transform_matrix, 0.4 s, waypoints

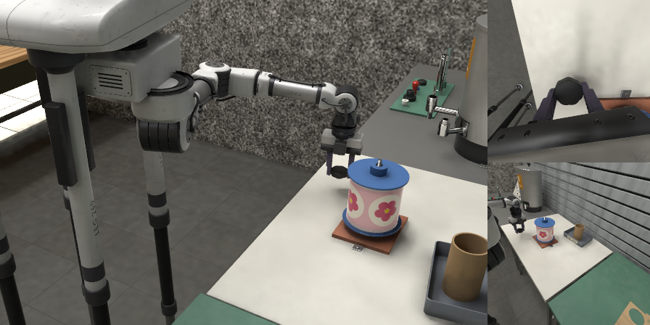R 561 426 60, 0 0 -100, 100 2 0, 47. Base. Camera 755 -974 867, -28 82 -49, 94 33 0
matrix: -0.019 1.000 0.002 0.561 1.000 0.019 -0.004 0.426 -0.004 0.002 -1.000 0.060; gripper: 0.047
base: 0.000 0.000 0.000

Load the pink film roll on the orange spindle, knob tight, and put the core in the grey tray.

matrix: -0.487 0.873 0.001 0.606 0.873 0.487 -0.005 0.365 -0.005 -0.002 -1.000 0.195; gripper: 0.037
